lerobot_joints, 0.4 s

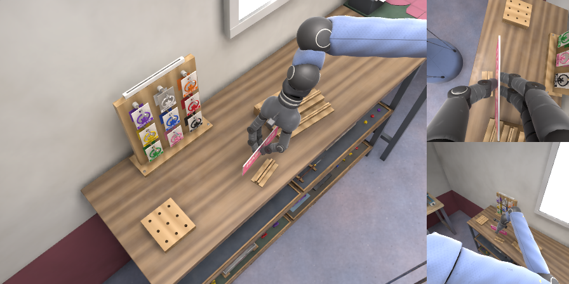R joints 28 50 -40 117 -78 -25 133, 616 -219 158, 16 36 -92, 99 -6 15, 0, tips 0 -11 176, 15 8 178, -15 9 178. Torso joints 912. Base. Camera 340 300 1069, 37 -41 -83, -79 -61 -5
{"j1.pos": 28.1, "j2.pos": 50.3, "j3.pos": -40.0, "j4.pos": 116.8, "j5.pos": -78.0, "j6.pos": -25.4, "j7.pos": 133.2, "grip.pos": 0, "thumb_x.pos": 0.0, "thumb_y.pos": -10.7, "thumb_z.pos": 176.0, "index_x.pos": 15.2, "index_y.pos": 8.4, "index_z.pos": 177.8, "middle_x.pos": -15.2, "middle_y.pos": 8.8, "middle_z.pos": 177.6, "t1.pos": 911.7, "forward.pos": 0.0, "left.pos": 0.0, "turn_left.pos": 0.0}

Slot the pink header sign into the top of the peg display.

{"j1.pos": 42.4, "j2.pos": 49.1, "j3.pos": -46.5, "j4.pos": 117.3, "j5.pos": -84.3, "j6.pos": -21.0, "j7.pos": 145.1, "grip.pos": 0, "thumb_x.pos": 0.0, "thumb_y.pos": 11.8, "thumb_z.pos": 164.2, "index_x.pos": 15.2, "index_y.pos": -10.4, "index_z.pos": 169.0, "middle_x.pos": -15.2, "middle_y.pos": -8.0, "middle_z.pos": 169.7, "t1.pos": 910.7, "forward.pos": 0.0, "left.pos": 0.0, "turn_left.pos": 0.0}
